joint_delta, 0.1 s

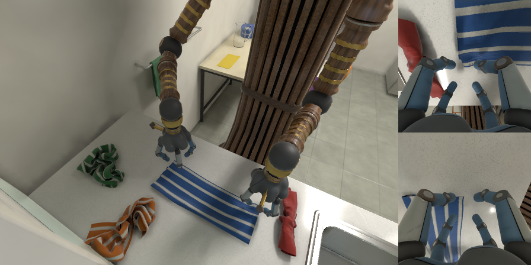R joints 53 37 -96 97 37 -92 -96, 582 -147 953, 0 0 -100, -80 61 0, 66, tips 0 -43 179, 42 0 179, 0 43 179, -43 0 178. L joints 5 0 -5 106 0 -106 143, 537 240 959, 0 0 -100, 80 -60 0, 65, tips 0 43 179, 43 0 179, 0 -42 179, -43 0 179. Torso joints 636. Camera 936 250 1701, -53 -40 -75, -61 79 0

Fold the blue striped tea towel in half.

R507494489489492515495501t500500500i500500500m500500500r500500500 L499490500488499522501499t500500501i500500500m500500500r500500500
